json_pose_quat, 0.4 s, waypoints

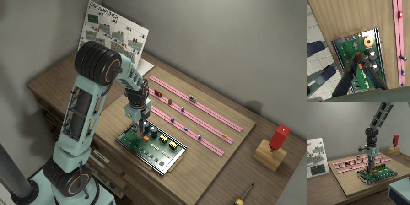R 409 59 81, 0 0 -100, 100 -1 0, 14. Base. Camera -132 -469 1170, 49 41 -77, 63 -77 0
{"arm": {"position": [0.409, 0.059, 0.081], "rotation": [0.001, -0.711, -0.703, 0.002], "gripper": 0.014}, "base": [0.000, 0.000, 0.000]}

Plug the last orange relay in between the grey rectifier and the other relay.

{"arm": {"position": [0.409, 0.058, 0.076], "rotation": [0.000, -0.711, -0.703, 0.002], "gripper": 0.007}, "base": [-0.001, 0.000, 0.000]}
